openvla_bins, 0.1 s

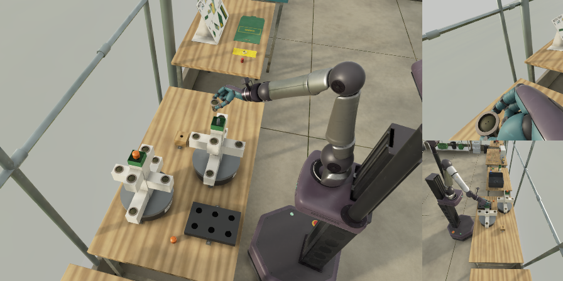R 20 -163 1294, -76 58 30, -34 -74 59, 16, tips 15 24 125, 15 67 125, 7 44 68, -10 41 60, -21 40 55. Base. Camera 1359, 2 -63 -78

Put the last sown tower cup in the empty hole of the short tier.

133 133 143 127 134 136 4 128 128 128 128 128 128 128 128 128 128 128 128 128 128 128 128 128 128
